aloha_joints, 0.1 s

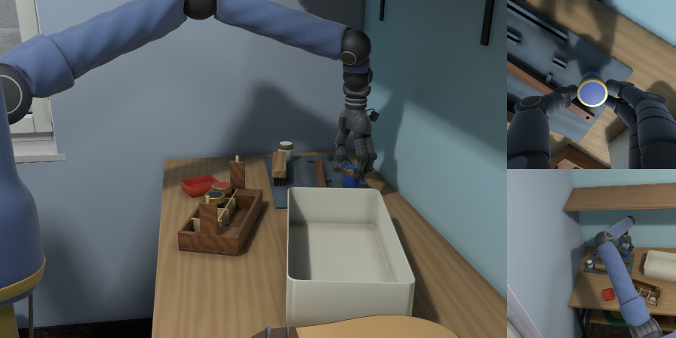R joints -8 112 -138 69 67 32 -58, -214 -1087 88, 1 1 -100, -99 13 -1, 44, tips 0 -34 176, 15 33 178, -15 32 178. Torso joints 546. Base. Camera -1210 -4 616, 76 -56 -34, -60 -80 -1
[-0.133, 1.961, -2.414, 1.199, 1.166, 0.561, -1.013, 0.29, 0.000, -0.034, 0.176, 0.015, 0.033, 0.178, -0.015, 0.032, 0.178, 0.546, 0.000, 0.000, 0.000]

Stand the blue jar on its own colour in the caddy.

[-0.206, 2.031, -2.354, 1.332, 1.138, 0.560, -1.094, 0.19, 0.000, -0.024, 0.174, 0.015, 0.025, 0.176, -0.015, 0.026, 0.176, 0.547, 0.000, 0.000, 0.000]
